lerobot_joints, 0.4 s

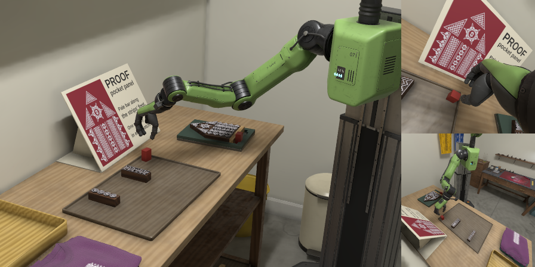R joints 21 39 87 -95 64, 502 -521 105, -3 -5 -100, 25 -97 4, 30, tips 15 25 124, 23 70 125, 6 69 125, -10 40 66. Torso joints 703. Base. Camera 1495 960 854, -59 -71 -39, -78 63 3
{"j1.pos": 20.7, "j2.pos": 39.2, "j3.pos": 86.7, "j4.pos": -95.4, "j5.pos": 64.5, "grip.pos": 31, "thumb_x.pos": 14.8, "thumb_y.pos": 24.6, "thumb_z.pos": 124.0, "index_x.pos": 23.2, "index_y.pos": 69.7, "index_z.pos": 124.9, "middle_x.pos": 5.9, "middle_y.pos": 69.3, "middle_z.pos": 124.8, "ring_x.pos": -10.0, "ring_y.pos": 40.3, "ring_z.pos": 65.7, "t1.pos": 702.6, "forward.pos": 0.0, "left.pos": 0.0, "turn_left.pos": 0.0}

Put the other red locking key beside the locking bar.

{"j1.pos": 19.5, "j2.pos": 37.4, "j3.pos": 81.8, "j4.pos": -89.2, "j5.pos": 66.2, "grip.pos": 31, "thumb_x.pos": 14.9, "thumb_y.pos": 24.4, "thumb_z.pos": 124.0, "index_x.pos": 23.2, "index_y.pos": 69.8, "index_z.pos": 124.9, "middle_x.pos": 5.9, "middle_y.pos": 69.4, "middle_z.pos": 124.8, "ring_x.pos": -10.0, "ring_y.pos": 40.2, "ring_z.pos": 65.8, "t1.pos": 702.6, "forward.pos": 0.0, "left.pos": 0.0, "turn_left.pos": 0.0}
